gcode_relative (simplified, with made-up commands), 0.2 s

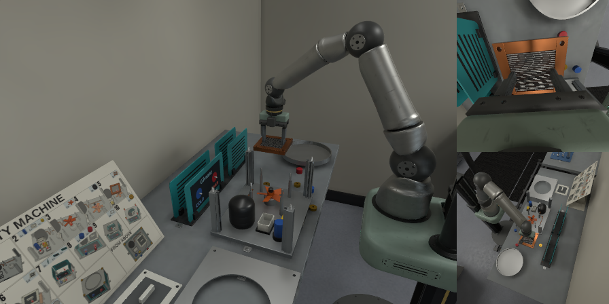R 517 -160 168, 0 0 -100, -100 -2 0, 72. Base. Camera 174 906 671, 42 -79 -44, -90 -44 -5

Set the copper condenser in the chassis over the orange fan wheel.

G91 G1 X-6.7 Y22.5 Z37.1 A0.0 B0.0 C0.0 S74.6
